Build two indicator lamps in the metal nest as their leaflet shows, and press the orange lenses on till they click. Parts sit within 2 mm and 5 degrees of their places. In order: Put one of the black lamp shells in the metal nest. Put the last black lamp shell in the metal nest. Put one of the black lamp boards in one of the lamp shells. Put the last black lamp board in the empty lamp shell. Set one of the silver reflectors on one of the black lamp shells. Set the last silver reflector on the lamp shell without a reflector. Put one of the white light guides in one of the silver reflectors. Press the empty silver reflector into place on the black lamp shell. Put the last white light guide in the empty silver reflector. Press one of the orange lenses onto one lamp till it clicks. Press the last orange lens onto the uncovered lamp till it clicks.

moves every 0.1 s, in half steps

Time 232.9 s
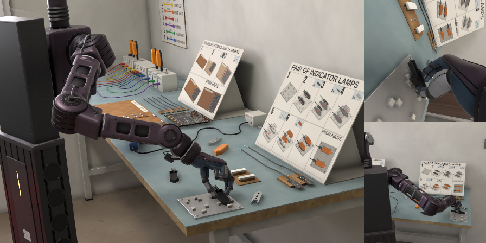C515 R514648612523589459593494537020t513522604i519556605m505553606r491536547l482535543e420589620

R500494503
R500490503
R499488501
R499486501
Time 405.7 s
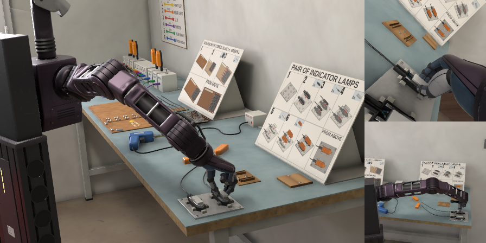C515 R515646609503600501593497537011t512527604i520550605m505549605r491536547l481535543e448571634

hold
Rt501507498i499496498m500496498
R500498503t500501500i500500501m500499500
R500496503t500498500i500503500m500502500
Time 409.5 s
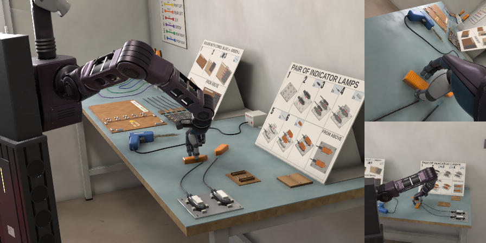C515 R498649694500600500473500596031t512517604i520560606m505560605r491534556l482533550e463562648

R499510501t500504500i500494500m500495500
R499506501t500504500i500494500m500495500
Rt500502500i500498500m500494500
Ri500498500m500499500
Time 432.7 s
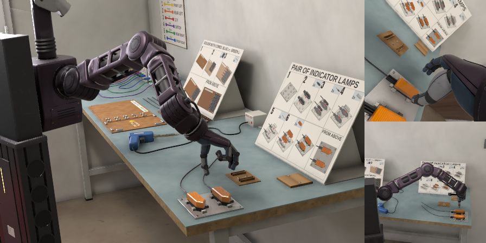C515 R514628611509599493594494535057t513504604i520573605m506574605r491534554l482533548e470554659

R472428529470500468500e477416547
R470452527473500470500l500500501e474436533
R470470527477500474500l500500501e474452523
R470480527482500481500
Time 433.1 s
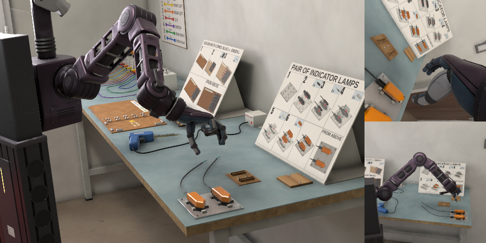C515 R508616616532591473591479537057t513505604i520574605m506574605r491534555l482533550e464538667

R473490527488500489500
R479496521494500495500
R489498512
hold
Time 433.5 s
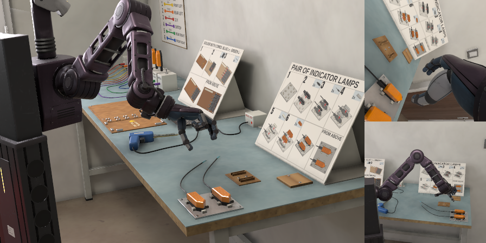C515 R504614620537587467589476538057t513505604i520574605m506574605r491534555l482532550e462534670

hold
hold
hold
hold
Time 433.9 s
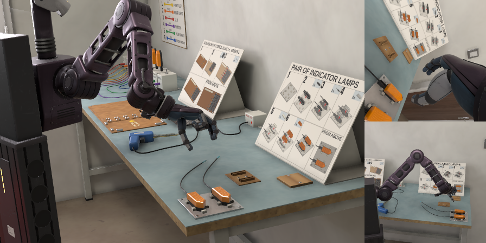C515 R504614620537587468589477538057t513505604i520574605m506574605r491534555l482532550e462534670

hold
hold
hold
hold
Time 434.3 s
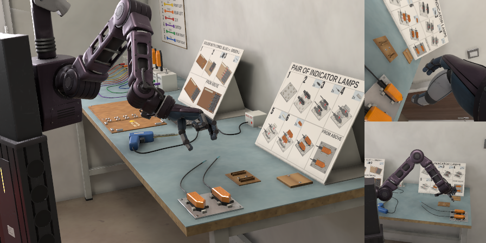C515 R504614620537587468589477538057t513505604i520574605m506574605r491534555l482532550e462534670

done
